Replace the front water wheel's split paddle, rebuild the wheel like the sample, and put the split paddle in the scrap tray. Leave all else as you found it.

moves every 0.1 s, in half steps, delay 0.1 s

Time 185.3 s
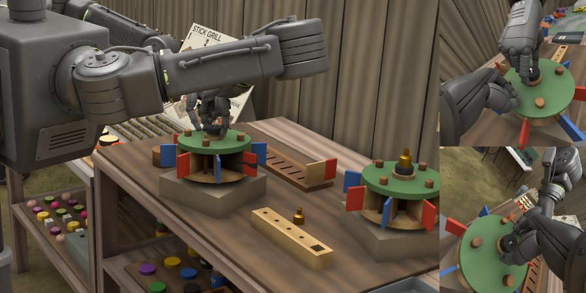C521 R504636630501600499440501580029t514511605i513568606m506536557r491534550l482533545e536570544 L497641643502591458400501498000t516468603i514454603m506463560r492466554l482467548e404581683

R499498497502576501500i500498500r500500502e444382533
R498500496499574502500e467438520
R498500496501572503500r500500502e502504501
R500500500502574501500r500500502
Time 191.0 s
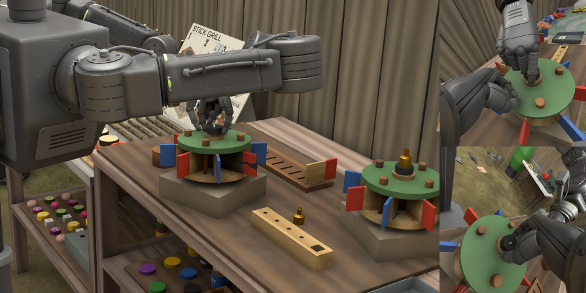C521 R504636629501600499414501552025t516514605i512566606m506537555r492536548l481534544e536579550 L497641643502591458400501498000t516468603i514454603m506463560r492466554l482467548e405581683

R498498499502612501500t498499500m500500505l500500503
R498498499502596501500m500500504l500500503
R497500498502588501500t499500500r500500502e470412513
R497500498501590503500r500500502e486464508
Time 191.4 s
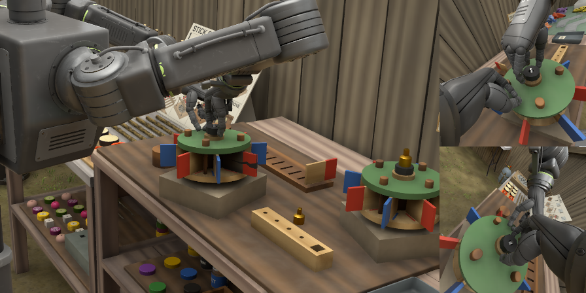C521 R504636629501600499465501593028t513512605i513567606m506536561r492534553l481534548e535564544 L497641643502591458400501498000t516468603i514454603m506463560r492466554l482467548e404581683

R498500499502592501500l501500501
R501498503503602499500r500500502l501499502
R502498504503616499500r500500501l500500501
R500498504503630499500l500499501e480506579
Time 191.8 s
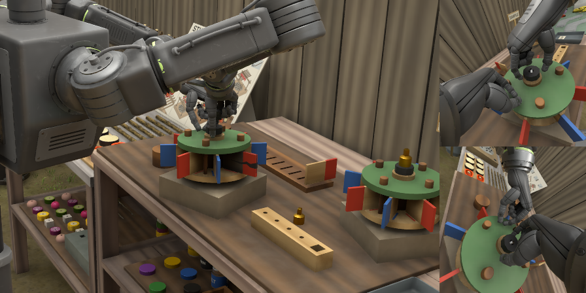C521 R504636629500600499520501598028t513511605i513567606m506536562r492534555l482533550e533560546 L497641643502591458400501498000t516468603i514454603m506463560r492466554l482467548e405581683

R501500503501638498500e453472607
R499498502501618498500e437450605
R500498500499576497500
hold
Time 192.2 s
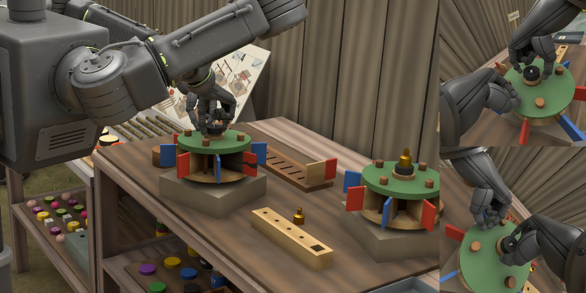C521 R504636630499600500581501559028t513511605i513567606m506536562r492534555l482533550e527557560 L497641643502591458400501498000t516468603i514454603m506463560r492466554l482467548e405581683

hold
hold
hold
Rt500505500i500495500e495494501
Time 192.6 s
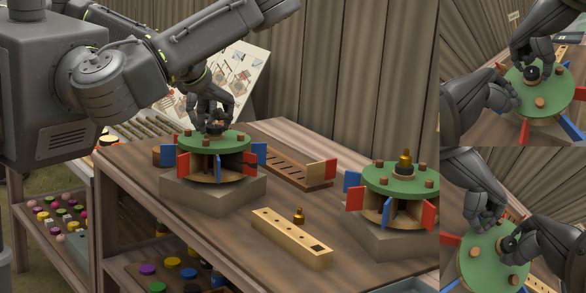C521 R504636629500600500586500551028t513511605i513567606m506536562r492534555l482532550e524555564 L497641643502591458400501498000t516468603i514454603m506463560r492466554l482467548e405581683

hold
Rt500505500i500495500e491486504
R503500499t500505500i500494500
Rt500505500i500494500
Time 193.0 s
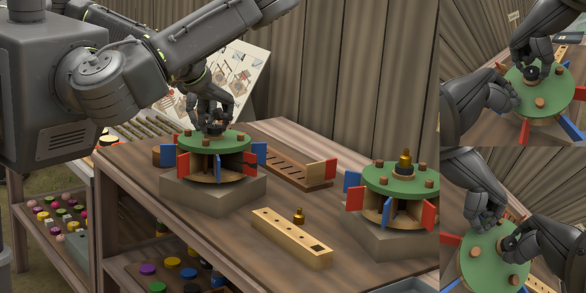C521 R504636629500600500586500552021t513516605i513562606m506536562r492534555l482532550e523554565 L497641643502591458400501498000t516468603i514454603m506463560r492466554l482467548e405581683

Rt499500500i500494500
Rt500505499i501495499
Rt501514496i502487496m500500498r500500498l500501498
Rt502523493i503480493m500500497l501500498
Rt502524493i503478493r500500497l501500498
Rm500500497l501500498
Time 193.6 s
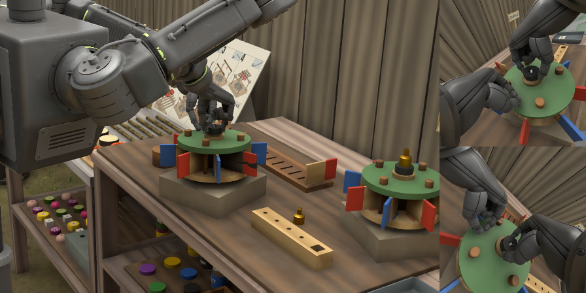C521 R504636629500600500586500552017t513518604i513558605m506536560r492534554l482533549e523553565 L497641643502591458400501498000t516468603i514454603m506463560r492466554l482467548e405581683

Rm500500497r500500498
Ri502478492r500500498l500500498
Rm500500497r500500498l500500498
R500500500500480500500
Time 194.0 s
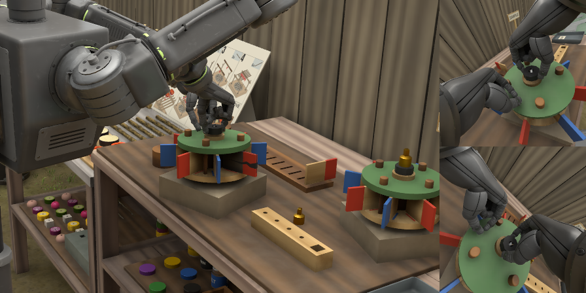C521 R504636629500600500586500552017t513518604i513558605m506536557r492533551l482533546e523553565 L497641643502591458400501498000t516468603i514454603m506463560r492466554l482467548e405581683

R500500500500436500500m500500498r500500498l500501498e523500451
R501500498502396501500
R499500497502370501500m500501498r500501498l500501498e547518402
R499500497502370501500e545530410
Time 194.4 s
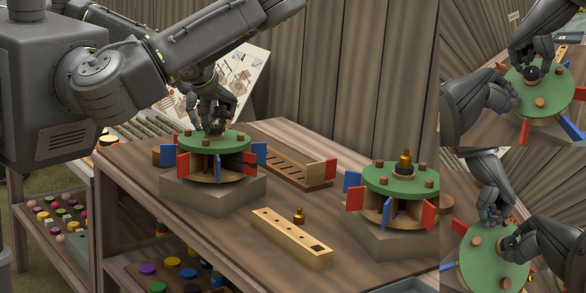C521 R504636630500600499559501581017t514518604i512558605m506537554r492533549l482534544e526553559 L497641643502591458400501498000t516468603i514454603m506463560r492466554l482467548e405581683

R501500498502384501500
R501500498502400501500
R503500499502412501500r499501499l500501499e503498483
R502500501502416501500
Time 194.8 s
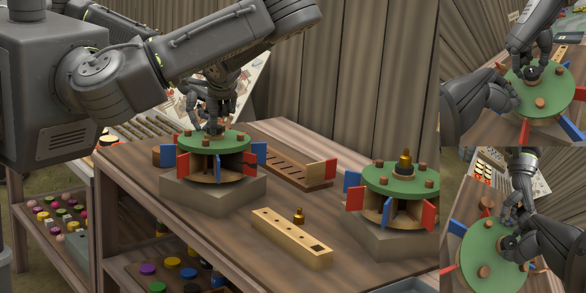C521 R504636629500600499495501600017t514519604i512559605m506537553r492534548l482534543e531555547 L497641643502591458400501498000t516468603i514454603m506463560r492466554l482467548e404581683

R503500502502418501500
R502500501502414501500t499521494r500501499
R501500498501400503500
R501500498501382503500e514600536
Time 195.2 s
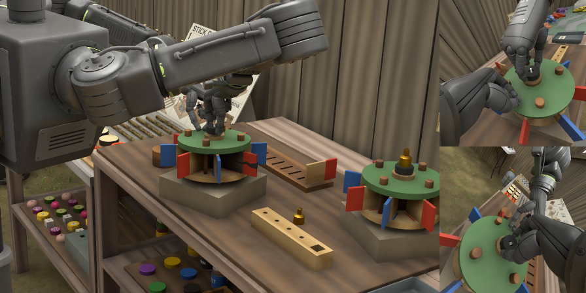C521 R504636630501600499448501585017t516519604i512559605m506537553r491535547l482535542e535564544 L497641643502591458400501498000t516468603i514454603m506463560r492466554l482467548e405581683

R501500498501368503500
R500498500500366504500t497521494
R498498499500400504500e481534572
hold
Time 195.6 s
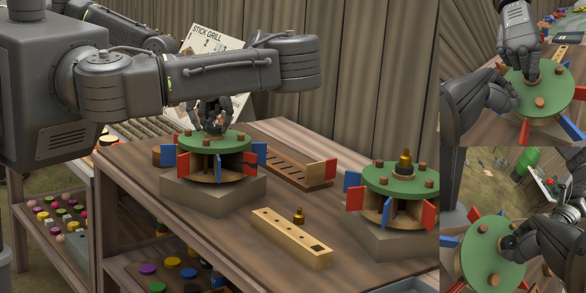C521 R504636629501600500404501527017t514520604i512560605m506537553r492536547l482535542e536579552 L497641643502591458400501498000t516468603i514454603m506463560r492466554l482467548e405581683

hold
R501500498500496500500
hold
hold
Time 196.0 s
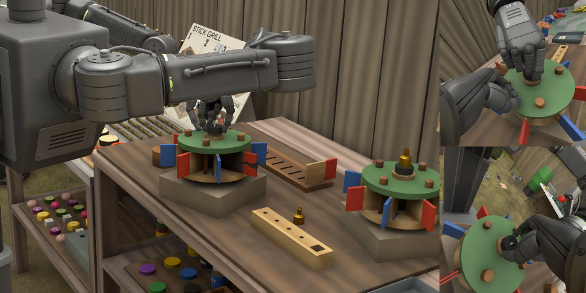C521 R504636629500600501401500512017t512519604i512559605m506537553r492536547l482535542e534581557 L497641643502591458400501498000t516468603i514454603m506463560r492466554l482467548e405581683

R500498500t500517495i503480494
R500496500t500507499i501492499
Rt500499500i500501500
R500498500498508499500t500499500i500501500
R500500500498550499500t500498500i500501500
R500502500498596499500t500498500i500501500e516470436
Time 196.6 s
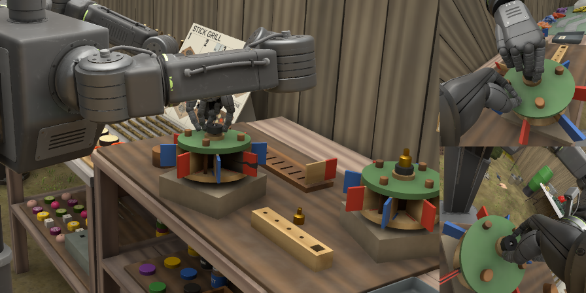C521 R504635629500600500401500513019t512518604i512562606m506537553r492536547l482535542e534581557 L497641643502591458400501498000t516468603i514454603m506463560r492466554l482467548e405581683

R501500498500632500500t500495500i500504500m500500501r500500501l500500501
R501498498502640501500t500494500i501506500m500499505r500500503l500499503e501412429
R498496499503622502500t500496500i501504500m500498506r500499503l501497503e484394463
R496498500503596502500m500499506r500498505l500499503e464376498
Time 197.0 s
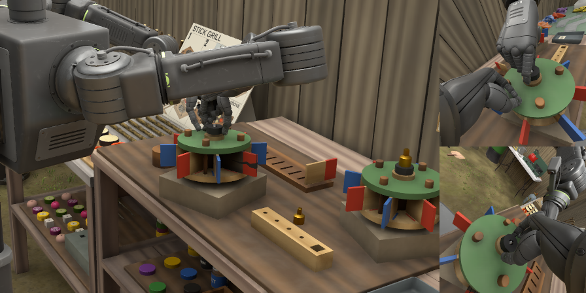C521 R505636629502600499429502571025t512514604i512565606m506537554r492536548l482535543e537573545 L497641643502591458400501498000t516468603i514454603m506463560r492466554l482467548e404581683

R497498501502578501500m500500505r500500503
R499500497499570502500r500500503l500500502e446398534
R498500496499578502500r500500503e484470512
R498502496499594502500r500500502e516532500
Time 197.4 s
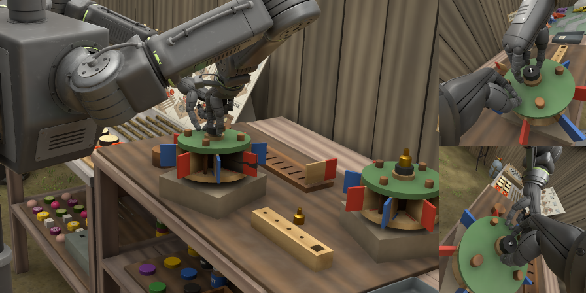C521 R504636630501600500475501597028t512512604i513567606m506536561r492535552l482534547e529552548 L497641643502591458400501498000t516468603i514454603m506463560r492466554l482467548e405581683

R502498501503612499500r500500502l500500501
R506496506504628498500l500500501e499530550
R501496505504628498500l500500501e480510574
R501498503504592498500r500499501l501500501
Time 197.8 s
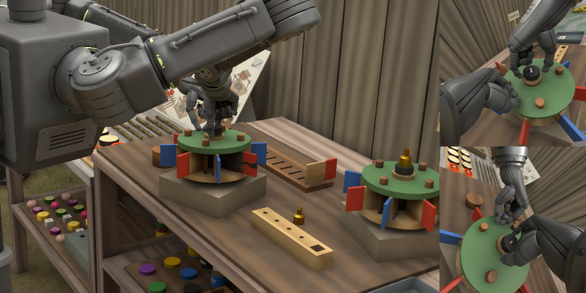C521 R504636629499600499535502594028t512512604i513567606m506536562r492534555l482533548e531556550 L497641643502591458400501498000t516468603i514454603m506463560r492466554l482467548e404581683

R500498500501548498500l501500501
R501500498
Rl500500501
hold
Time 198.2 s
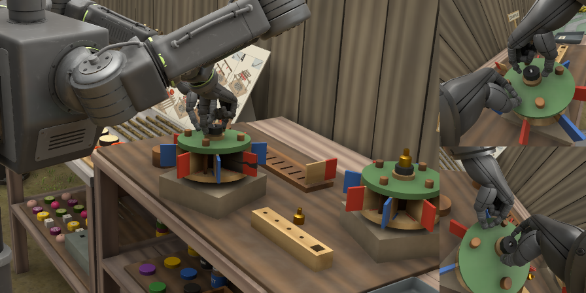C521 R504635629500600500569500572028t512512604i513567606m506536562r492533556l482533549e528557558 L497641643502591458400501498000t516468603i514454603m506463560r492466554l482467548e405581683

Rt500503500i500496500
Rt500505500i500495500
R500498500t500505500i500495500
Rt500504500i500494500
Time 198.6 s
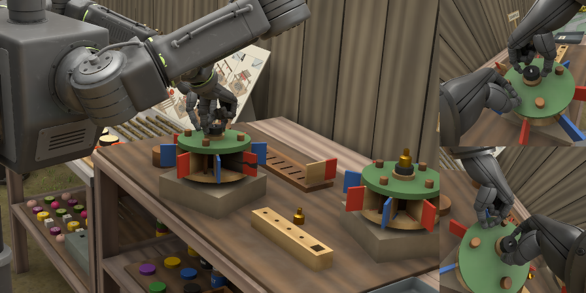C521 R504636629500600500570500572023t512515604i513563606m506536562r492533556l482533550e528557558 L497641643502591458400501498000t516468603i514454603m506463560r492466554l482467548e405581683

R500500500t500504500i500494500
Rt500499500i500493500
R501502498500490500500t501505499i501494498r500500499
R501502498500448500500t501513498i502488497m500500498r500500498l500500498
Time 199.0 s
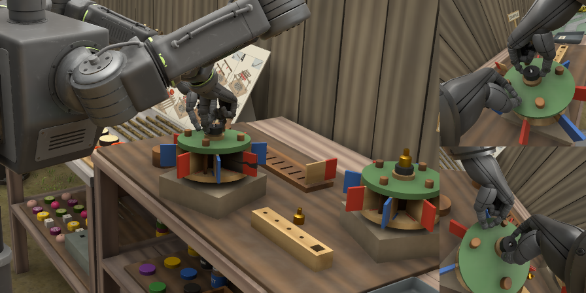C521 R504635630500600500569500573020t513515605i513559606m506536562r492533556l482533550e528557558 L497641643502591458400501498000t516468603i514454603m506463560r492466554l482467548e405581683

R501502498500406500500t501520495i502483494m500500497r500500497e523504435
R501500498499378502500i502483495l501500498e528508424
R499500497499372502500t500519495i503482495m500500497r500500497l501501498
R501500498502382501500t496517496i503481495e510504462
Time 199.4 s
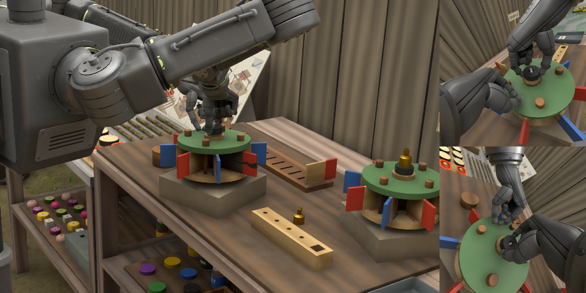C521 R504636629500600498523502597016t518519604i512559605m506536559r492533553l482533548e531557550 L497641643502591458400501498000t516468603i514454603m506463560r492466554l482467548e405581683

R502498501503396502500t492515496m500500497r500500498l500500498e519536472
R499498502503406502500t488514496i504479494r500500498l500500498e533584475
R504496500503432502500t487513496i504479493m500500497r500500498
R507494500502460504500
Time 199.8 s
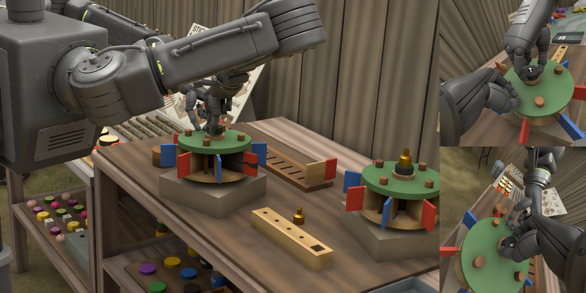C521 R503636629501600499463502593013t522522604i512558605m506536556r492533550l482534545e534562544 L496641643502591458400501498000t516468603i514452603m506463560r492466554l482467548e405581683

R507488500t484513496r500501498l500500498
R504484500i503481494m500501499
R503484499
Rt491517495m500501499r500501499l500501499
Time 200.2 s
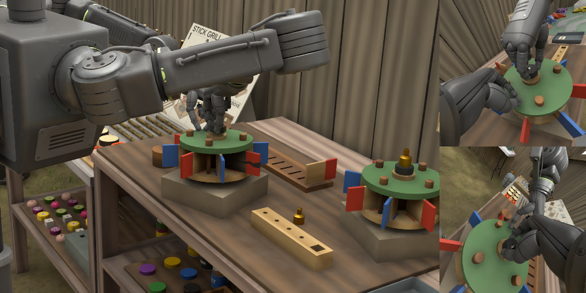C521 R504634629500600500453500588014t513520604i514556605m506537554r492534548l482534543e536568542 L497641643502591458400501498000t516468603i514452604m506463560r492466554l482467548e405581683

Rt497518495 Lt497506501
hold
hold
R505500503t500518495r499501499
R505504503t500515496i502485495
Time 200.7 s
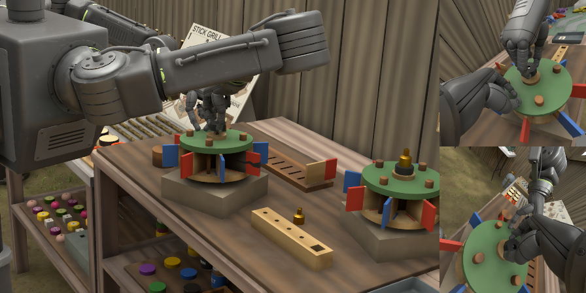C521 R504634629499600500453500588014t510520604i514555605m506538553r492535547l482535543e536568542 L497641643502591458400502498000t515470603i514452604m506463560r492466554l482467548e405581683

R505510503t500514497i501487496
R505512503t499513497i500488497r500501500
Rt499512497i500489497
hold
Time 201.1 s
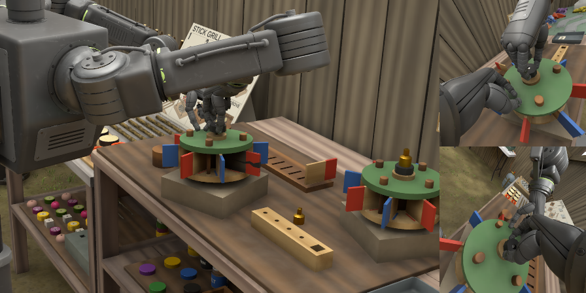C521 R504635629500600500453500588015t511519604i514556605m506538553r491536547l482535543e536569542 L497641643502591458400502498000t515470603i514452604m506463560r492466554l482467548e405581683

Rt499511497i501490497
hold
Rt498511498
Rt499508498i500493498
Rt499503500i500498500
Rt500499500i500501500
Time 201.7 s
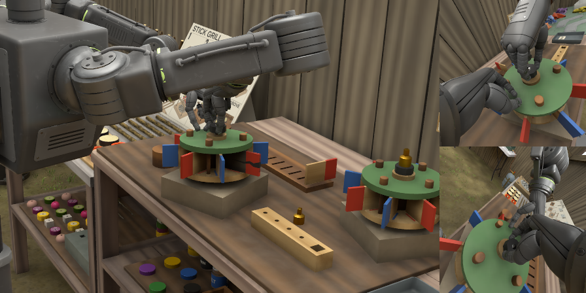C521 R504635629500600500453500588015t512519604i514555605m506538553r491536547l482535543e536569542 L497641643502591458400502498000t515470603i514452604m506463560r492466554l482467548e405581683

Ri500501500
Rt499498500i500501500
Rt499498500i500502500
Rt499495500i500507500m500500501r500499501l500500501
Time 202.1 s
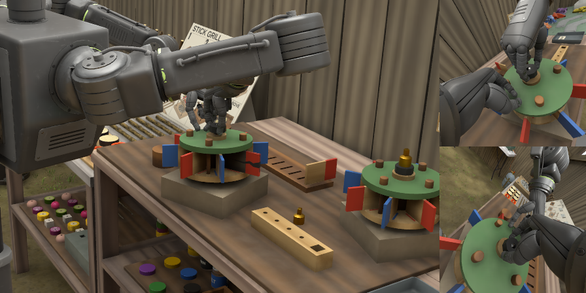C521 R504635629500600500453500588019t513516604i514558605m506538553r491536547l482535543e536569542 L497641643502591458400501498000t515470603i514452604m506463560r492466554l482467548e405581683

Rt499492500i499511500m500499505r500500503
Rt500494500i499509500m500500505r500499504l500499503
Rt500498500i498504500m499500505r500497504l501497504
Ri499501500m499500505r500498504l501498505
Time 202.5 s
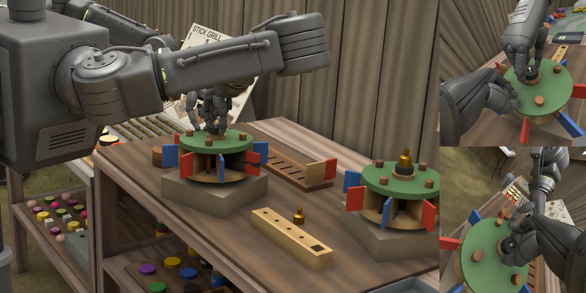C521 R504635629500600500453500588030t512510604i514568606m506537557r492536550l481535544e536569542 L497641643502591458400501498000t515470603i514452604m506463560r492466554l482467548e405581683

Rr500499504
R500500500500504500500t500504500i500497500m500500503r500500503l500500503
R503500499501518498500t500506500i500495500
R503500499501534498500
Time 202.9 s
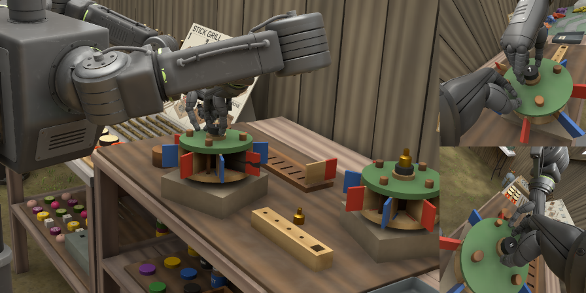C521 R504635629500600500453500588029t512511604i513568606m505537562r492534554l482532549e536569542 L497641643502591458400501498000t515470603i514452604m506463560r492466554l482467548e405581683

R503500499501546498500t500504500i500495500
R502500501500548500500t500504500i500495500
R502500501500534500500t500504500i500494500
Rt500504500i500494500
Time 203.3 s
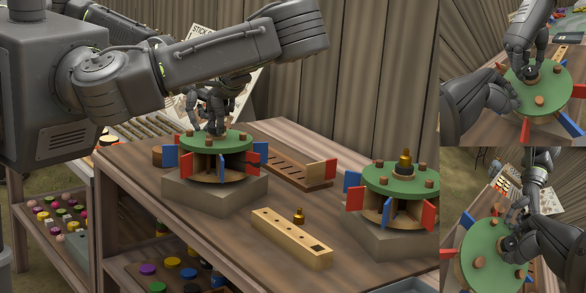C521 R505636629501600500475500597021t512516604i513562606m505537562r492533555l482532550e535563543 L497641643502591458400501498000t515470603i514452604m506463560r492466554l482467548e405581683

R500500500500506500500t501502499i500497499
Rt501507499i501493498m500500499r500500499l500501499
Rt501511498i501489497m500500497r500500497l501500498
Rt501512498i501488498
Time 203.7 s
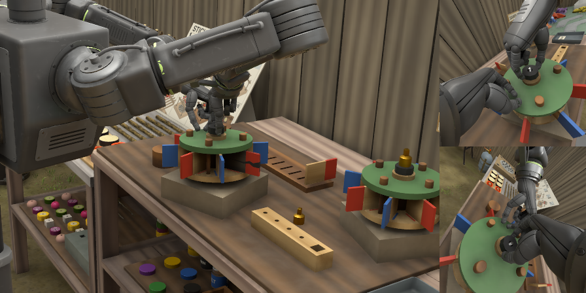C521 R505636630500600500482500598019t512517604i513560605m505537562r492533555l482533550e534562543 L497641643502591458400501498000t515470603i514452604m506463560r492466554l482467548e405581683

R500496500t501512497i501488497m500500497l501500498
R500494500m500500497r500500498l501500498
R500488500r500500498
R499484497m500500497r500500498l500500498
